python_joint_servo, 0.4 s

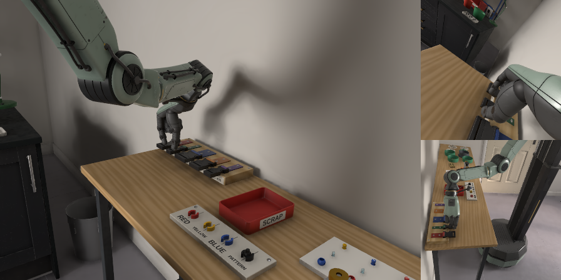R joints -23 30 60 34 -74 -68, 602 348 64, 0 0 -100, 7 100 0, 23, tips 20 27 149, 21 86 150, 8 52 83, -13 50 73. Torso joints 730. Camera 9 -523 437, 63 71 -33, 76 -65 3
arm.servo_j([-0.398, 0.521, 1.048, 0.593, -1.289, -1.189])
arm.gripper.move(0.023)
arm.move_thumb(0.020, 0.027, 0.149)
arm.move_index(0.021, 0.086, 0.150)
arm.move_middle(0.008, 0.052, 0.083)
arm.move_ring(-0.013, 0.050, 0.073)
torso.move(0.730)

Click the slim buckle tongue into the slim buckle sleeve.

arm.servo_j([-0.475, 0.450, 1.330, 0.551, -1.436, -1.011])
arm.gripper.move(0.021)
arm.move_index(0.020, 0.085, 0.150)
arm.move_middle(0.008, 0.052, 0.089)
arm.move_ring(-0.013, 0.049, 0.079)
